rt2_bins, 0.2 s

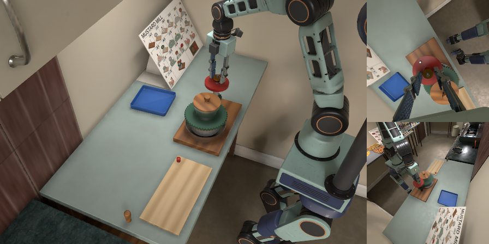R 474 -107 222, 1 0 -100, -98 18 -1, 39. Base. Camera 12 888 1070, 37 -59 -72, -85 -53 0

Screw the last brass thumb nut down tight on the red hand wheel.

0 128 128 128 128 128 210 183 128 128 128
